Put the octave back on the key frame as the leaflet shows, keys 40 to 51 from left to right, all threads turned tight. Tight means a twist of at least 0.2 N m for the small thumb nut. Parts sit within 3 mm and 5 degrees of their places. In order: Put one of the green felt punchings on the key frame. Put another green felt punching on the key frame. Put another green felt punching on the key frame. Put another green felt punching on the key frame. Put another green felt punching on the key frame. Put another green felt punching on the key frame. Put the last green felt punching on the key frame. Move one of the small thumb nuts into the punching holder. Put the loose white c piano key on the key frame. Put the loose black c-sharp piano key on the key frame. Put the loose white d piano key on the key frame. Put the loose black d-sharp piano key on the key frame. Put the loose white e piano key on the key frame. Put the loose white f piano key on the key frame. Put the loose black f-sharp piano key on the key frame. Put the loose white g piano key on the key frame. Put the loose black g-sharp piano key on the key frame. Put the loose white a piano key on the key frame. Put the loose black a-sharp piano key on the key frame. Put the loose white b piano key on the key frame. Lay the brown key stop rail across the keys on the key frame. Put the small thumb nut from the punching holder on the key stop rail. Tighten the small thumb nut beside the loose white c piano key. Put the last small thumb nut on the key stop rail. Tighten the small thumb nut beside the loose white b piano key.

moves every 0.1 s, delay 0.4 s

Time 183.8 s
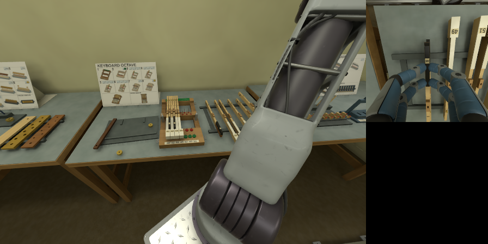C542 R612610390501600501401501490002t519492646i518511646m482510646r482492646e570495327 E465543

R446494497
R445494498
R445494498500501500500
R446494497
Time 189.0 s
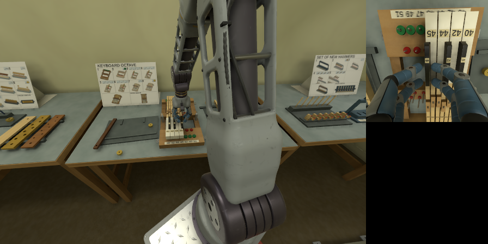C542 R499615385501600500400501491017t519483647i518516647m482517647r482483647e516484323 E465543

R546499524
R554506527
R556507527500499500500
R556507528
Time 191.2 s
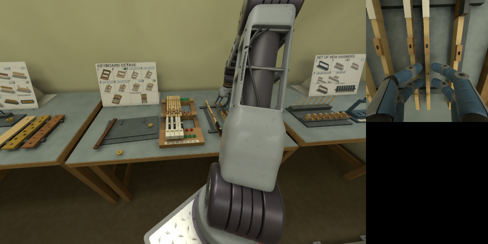C542 R567621419500600500401500489017t519483647i518516647m482517647r482483647e549502346 E465543

R500512500t500505500i500495500m500495500r500506500
R500508500t500505500i500495500m500494500
R500505500t500505500i500495500m500495500r500505500
Rt500506497i500490496m500490496r500510496
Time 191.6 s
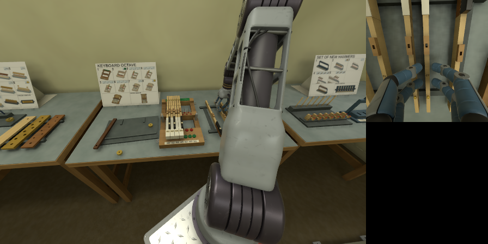C542 R567624419500600500401500489017t519483647i518516647m482517647r482483647e549504347 E465543

Rt500512494i500482491m500482491r500519491
Rt500513493i500480489m500480489r500521489
Rt500512494i500482491m500482491r500519490
Rt500514493i500479489m500479489r500522488
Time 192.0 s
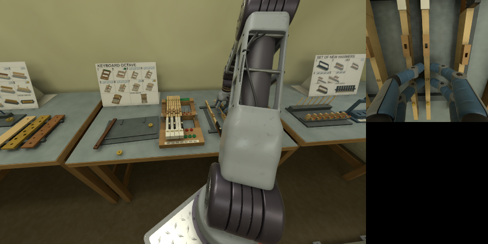C542 R567627419500600500401500489009t519488647i518513647m482513647r482488647e549505349 E465543

Rt500516492i500476488m500477488r500525487
Rt500517492i500475487m500475487r500526486
R500498500t500517491i500474486m500475486r500526485
R500491500
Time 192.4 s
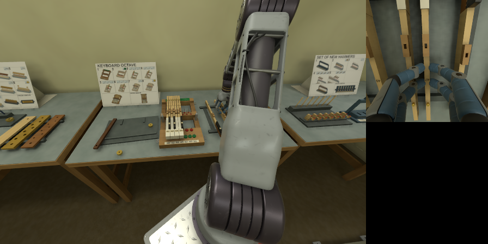C542 R567628419500600500401500489005t519489646i518511646m482511646r482490646e549506349 E465543

R500482500
R500470501
R500459501m500474486
R500454501r500527485
R499454501t500518491
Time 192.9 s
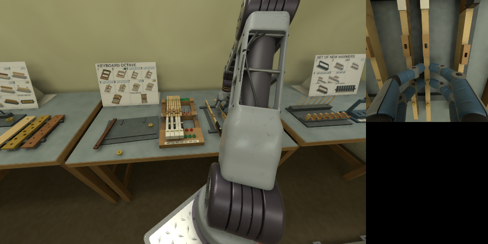C542 R567626419500600500401500489005t519490646i518511646m482511646r482490646e549505348 E465543

R494456501
R485459501
R471473501
R458487501
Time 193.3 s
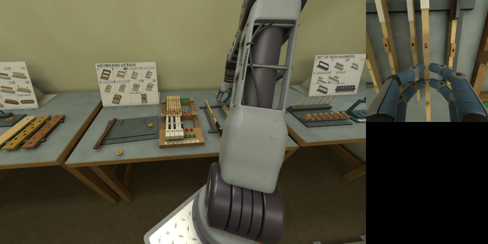C542 R567610419500600500401500489005t519490646i518511646m482511646r482490646e548498342 E465543

R450501501500501500500
R446509501
R445514501
R445514501
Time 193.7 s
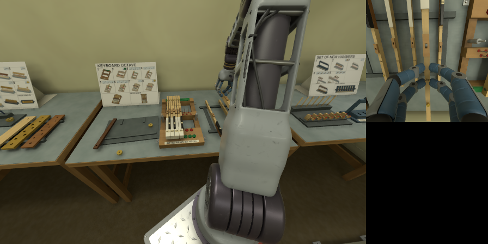C542 R560594420500600500401500489005t519490646i518511646m482511646r482490646e543493336 E465543

R445514501499501500500
R444513501
R445512501500501501500
R448513501
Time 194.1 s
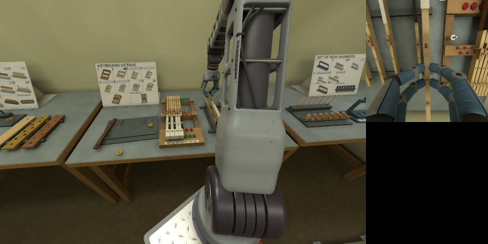C542 R538597420500600500400500490005t519490646i518511646m482511646r482490646e534492336 E465543

R457512501
R467511501500501500500
R482511501
R493512500
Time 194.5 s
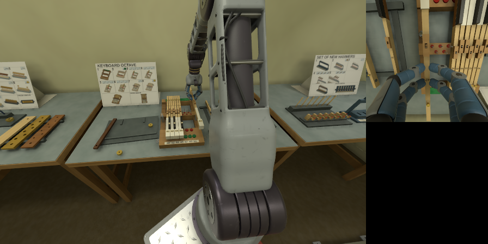C542 R514603421500600500400500491005t519490646i518511646m482511646r482490646e523494339 E465543

R499507500
R500503500
hold
Rt500517492m500475487r500526486
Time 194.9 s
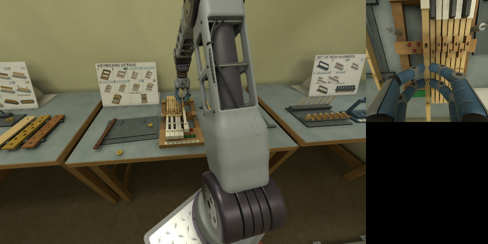C542 R500608421500600500400500493005t519490646i518511646m482511646r482490646e516498342 E465543

hold
hold
R500503500499499500500
R500506500t500516491i500475486m500476487r500525486
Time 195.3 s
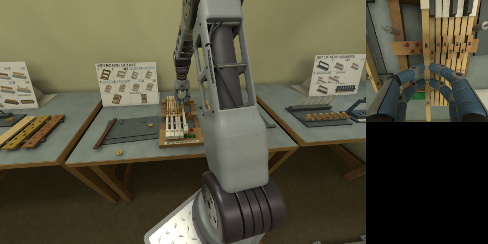C542 R499610421500600500400500492005t519490646i518511646m482511646r482490646e516498343 E465543

R500508500
R500506500t500516492i500476487m500477488r500524487
R500504500t500516492i500475486m500476487r500525486
Rt500518491i500473485m500474486r500527485
R500500500
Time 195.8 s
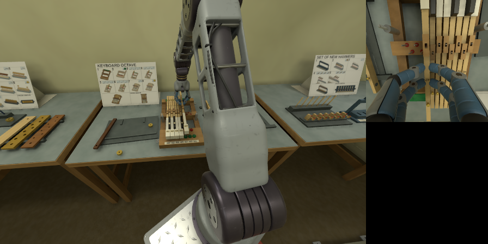C542 R500612421500600499400500492005t519490646i518511646m482511646r482490646e516499344 E465543

hold
R500500500
R500501500502500500500
R500502499503500500500
R500503498504500501500
R500504499504500501500t500513494i500479490m500480491r500521490
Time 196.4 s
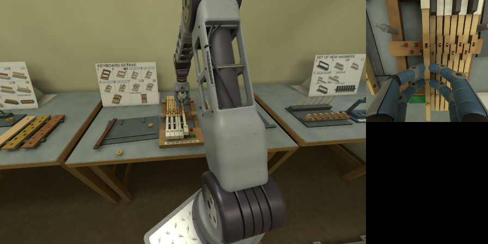C542 R499613421500600499400500492005t519490645i518511646m482511646r482490646e516500344 E465543

R500504499503500500500t500505498i500493497m500493497r500507497
R500504499502500500500t500499500i500501500m500501500r500500501
Rr500499500
R501501499501500500500t500499500
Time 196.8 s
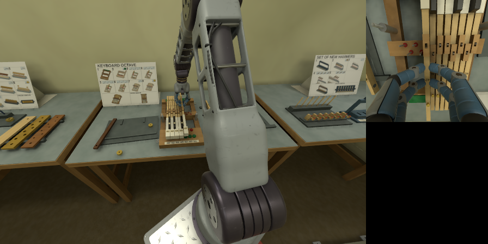C542 R499614421499600503400500492005t519490646i518511646m482511646r482490646e516499343 E465543

R500500500i500500499m500500499r500499499
Rt500497499i500502499m500502499r500498499
R500500500t500496499i500504499m500504499r500496499
Ri500504500m500503500
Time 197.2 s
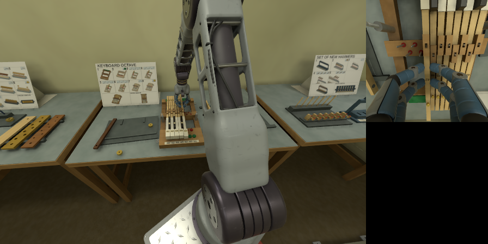C542 R499615421499600506400500492009t519488646i518513646m482513646r482488647e516498342 E465543

Rt500498501r500496501
Rt500499501i500502501m500501501
Rt500499501i500501501m500501501
Rr500499500
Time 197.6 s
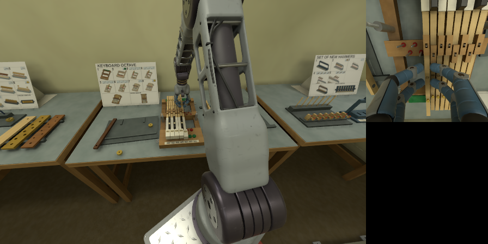C542 R499616421499600507400500492013t519486645i518514645m482515645r482486646e516498342 E465543

R500499500
R500492500
R502486499i500499500m500499500r500501500
R512485497t500502500i500496499m500496499r500505499
R524490494499500500500t500501500i500499500m500499500r500501500
R540496489t500503499i500496499m500496499r500504499
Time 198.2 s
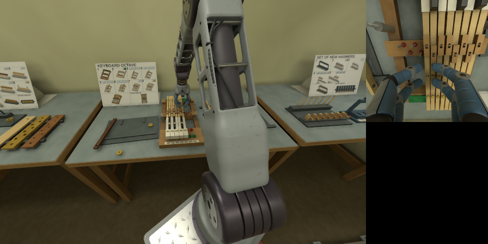C542 R500615421499600507400500492018t519483646i518518646m482517646r482482647e516498342 E465543

R553501485499499500500t500499501i500501501m500501501r500499501
R560503484499499500500
R560503484
R561503483498500499500i500501500m500501500r500499500
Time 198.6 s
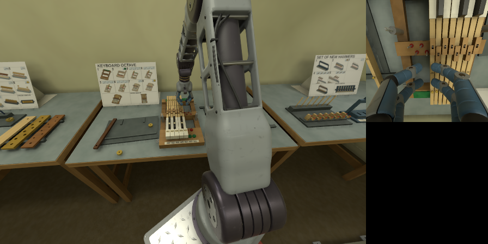C542 R505610419499600507400500492015t519484646i518516646m482515646r482485646e519495339 E465543

R561503483
R561504483
R561503483499499500500
R561504483t500500499
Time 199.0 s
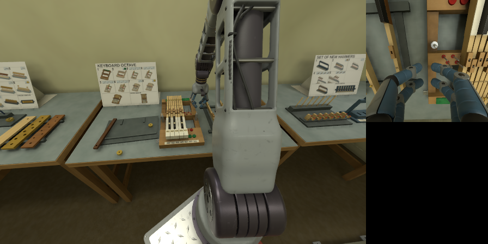C542 R528611413499600506400499491017t519483647i518516647m482516647r482484647e530491335 E465543

R561504483498500499500
R561504483
R561503484499499499500
R561503484
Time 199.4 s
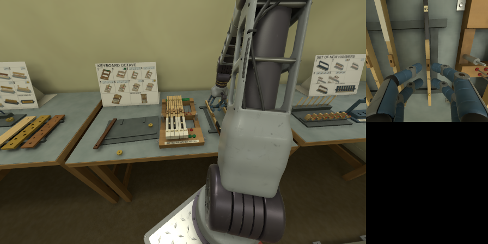C542 R555612405499600504400499490017t519483647i518517647m482516647r482484647e542490332 E465543

R560504484499500499500
R558504484498500499500
R554503485
R543503488
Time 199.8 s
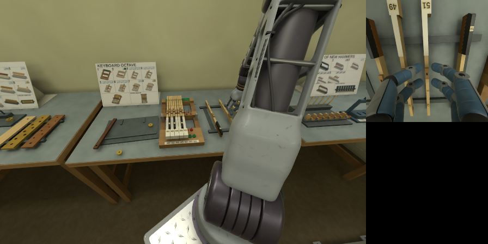C542 R581614398499600502401499490017t519483646i518517647m482516647r482484647e554491330 E465543

R531505491
R516509496
R506511498
R501508500
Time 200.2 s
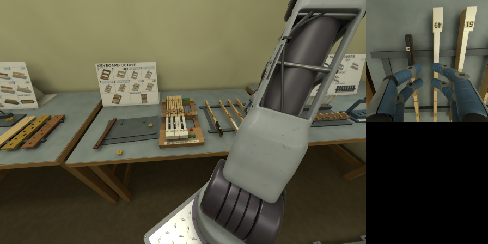C542 R606615391500600500401500489017t519483646i518517647m482516647r482484647e566495329 E465543

hold
hold
hold
hold
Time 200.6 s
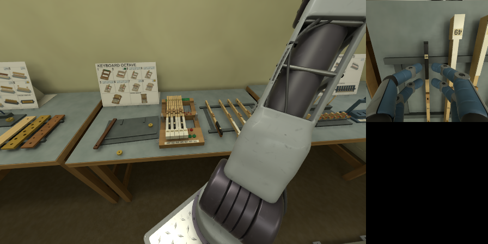C542 R614619389500600500401500489017t519483646i518517647m482516647r482484647e572497329 E465543

R500505499
R500510499t500501500i500498500m500498500r500502500
R500512499t500504500i500495500m500495500r500505500
R500510500r500505500
R500506500t500504500i500495500m500495500r500505500
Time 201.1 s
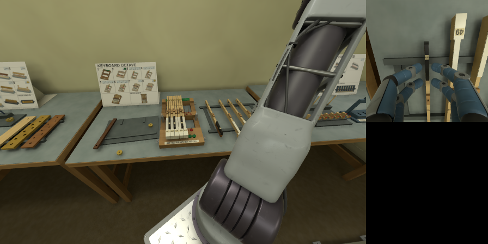C542 R614619389500600500401500489017t519483646i518517647m482516647r482484647e572498330 E465543

Rt500504500i500495500m500495500r500506500
Rt500504501i500495500m500499500r500501500
Rt499500500i500499499m500498499r500502499
Rt500509495i500484492m500484492r500517492
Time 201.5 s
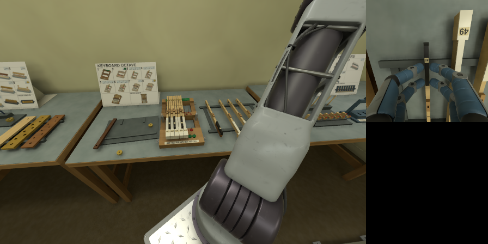C542 R614624389500600500401500489010t519487646i518513647m482512647r482488647e573499331 E465543

Rt500519489i500471483m500470483r500531483
Rt500526484i500462474m500462474r500539473
Ri500463475m500463475r500538474
R500499500i500464476
R500492500t500524486r500537475
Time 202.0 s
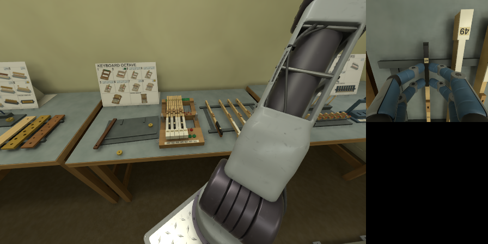C542 R614624389500600500401500489005t518489646i518510646m482510646r482490647e573500331 E465543

R500484500
R497475500
R492472500
R478477500
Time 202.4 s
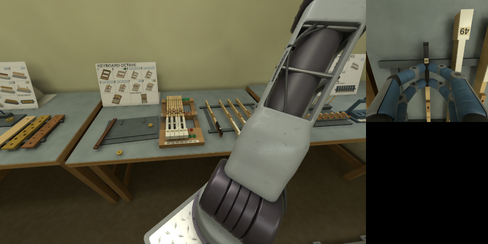C542 R614624389500600500401500489003t518491645i518509646m482509646r482491646e573500331 E465543

R463487499
R452492498
R447492498
R445492499
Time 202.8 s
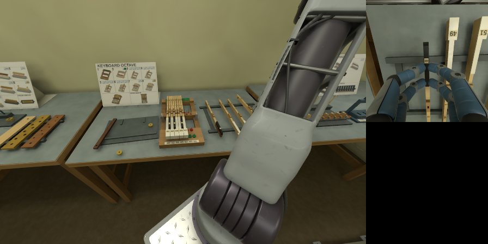C542 R612614389500600500401500489003t518491645i518509646m482509646r482491646e570495328 E465543

R445492499
R445493499500501501500
R445493498
R445492498
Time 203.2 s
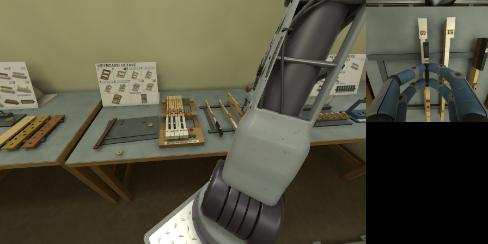C542 R591610388501600500401501489003t518490645i518509646m482509646r482491646e559489324 E465543

R445492498
R445493498
R445493499500501500500
R445492499
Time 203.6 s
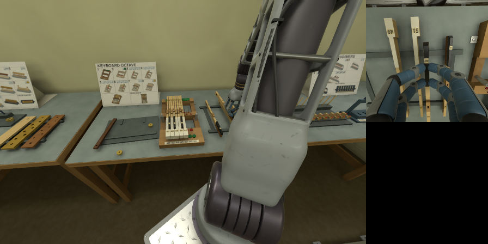C542 R568607387500600500400500490003t518491645i518509646m482509646r482491646e547484320 E465543

R445492499
R446493498500500501500
R446493498
R447493499500501501500
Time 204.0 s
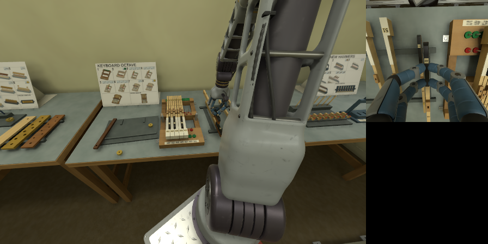C542 R544604387501600500400501491003t518491645i518509646m482509646r482491646e536480316 E465543

R451495499
R462504499
R475512499
R487515500
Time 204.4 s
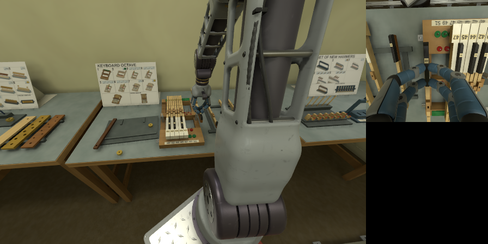C542 R521601386501600499400501491003t518490645i518509646m482509646r482491646e528479314 E465543

R495513499
R500508500
hold
hold
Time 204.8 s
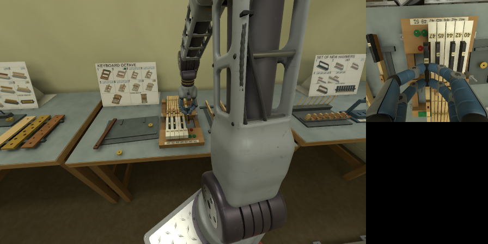C542 R506603385500600499400500492003t518491645i518509646m482509646r482491646e521480315 E465543

R500500500
hold
hold
hold
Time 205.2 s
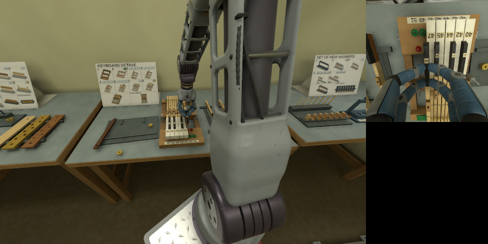C542 R506606385500600499400500492003t518491645i518509646m482509646r482491646e521481317 E465543

R500503500
R500507500501500500500
R500508500
R500507499
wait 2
R500500500
